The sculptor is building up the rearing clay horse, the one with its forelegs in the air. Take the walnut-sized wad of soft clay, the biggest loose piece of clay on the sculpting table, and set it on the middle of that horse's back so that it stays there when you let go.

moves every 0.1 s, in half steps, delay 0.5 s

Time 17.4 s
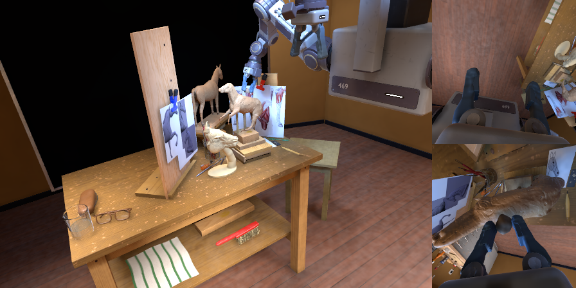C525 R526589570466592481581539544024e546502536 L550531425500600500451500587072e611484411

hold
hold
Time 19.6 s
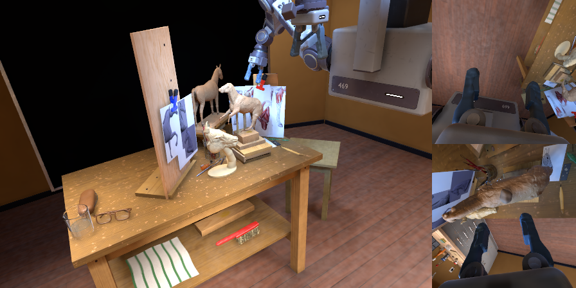C525 R533573564465592482581539544048e550493526 L550531425500600500451500587072e611484411

R503496494499500499500
hold
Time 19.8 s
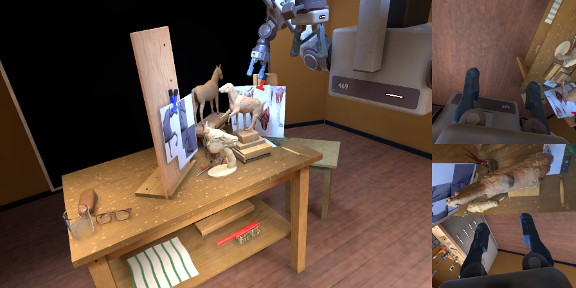C525 R535568559465592482581539544048e551490520 L550531425500600500451500587072e611484411

hold
hold
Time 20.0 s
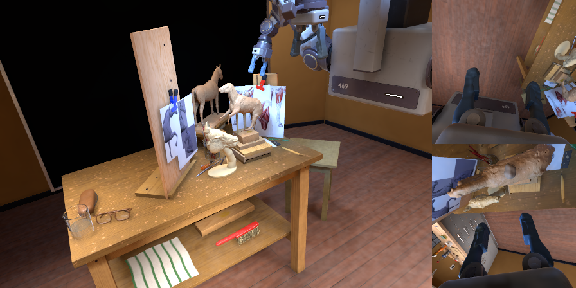C525 R536566557465592482581539544048e552488518 L550531425500600500451500587072e611484411

hold
hold
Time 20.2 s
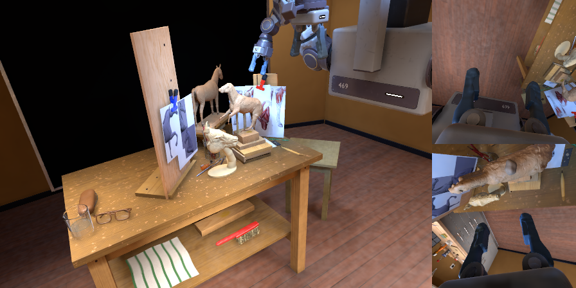C525 R536565556465592482581539544048e554487516 L550531425500600500451500587072e611484410

hold
hold
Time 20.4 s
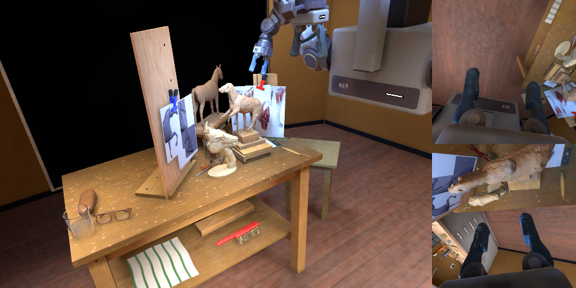C525 R536565556466592482581539544048e554487516 L550531425500600500451500587072e611484410

hold
hold
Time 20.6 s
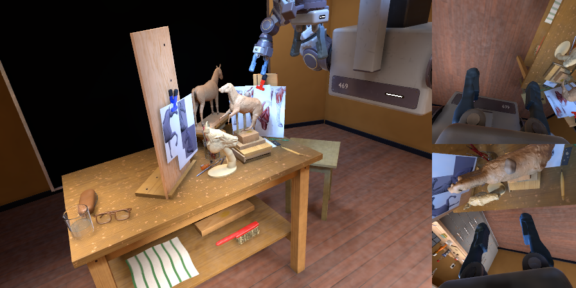C525 R536565556466592482581539544048e554487516 L550531425500600500451500587072e611484410

hold
hold
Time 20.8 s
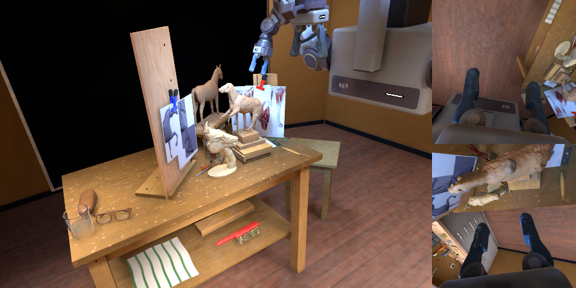C525 R536565556466592481581539544048e554487516 L550531425500600500451500587072e611484410

hold
hold
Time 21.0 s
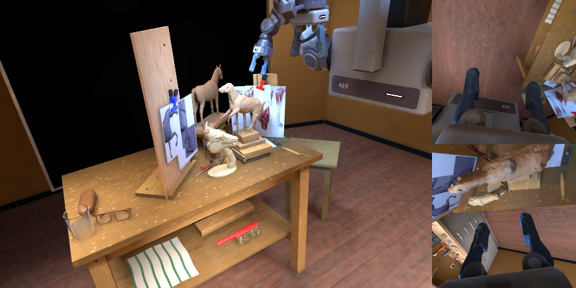C525 R536565556466592481581539544048e554487516 L550531425500600500451500587072e611484410

done
